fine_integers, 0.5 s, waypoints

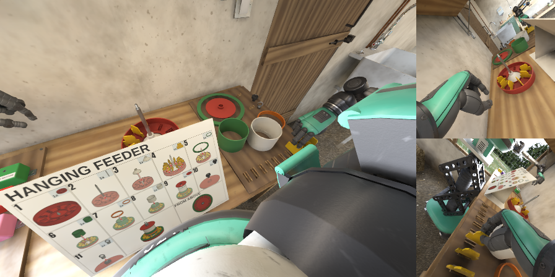R 160 -498 98, 0 11 -99, 7 99 11, 0, tips 15 40 124, 23 54 125, 6 54 125, -10 40 63, -21 39 57. L 558 230 239, 6 -33 -94, -16 93 -34, 5, tips 15 -33 125, 16 -61 126, 6 -44 75, -10 -40 66, -22 -39 60. Base. Head -31 50. Camera 89 -41 517, 50 -33 -80, -52 -85 3
16033,-49835,9809,-1172,-31335,-1735,0,1464,4028,12364,2314,5402,12540,588,5407,12476,-956,4027,6314,-2084,3927,5657,55790,22989,23950,-2688,30503,-5352,467,1459,-3281,12458,1558,-6123,12560,583,-4374,7459,-1002,-4012,6635,-2163,-3904,5986,0,0,0,-5487,8781

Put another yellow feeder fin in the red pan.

20636,-43984,18485,-2037,-31348,-1686,0,1781,5974,11554,2121,4298,12027,531,4599,12059,-952,4034,5851,-2081,4004,5312,55776,23025,23965,-2701,30517,-5341,442,1473,-3287,12445,1544,-6167,12564,572,-4363,7406,-984,-4031,6593,-2147,-3903,5988,6,13,0,-5484,8779
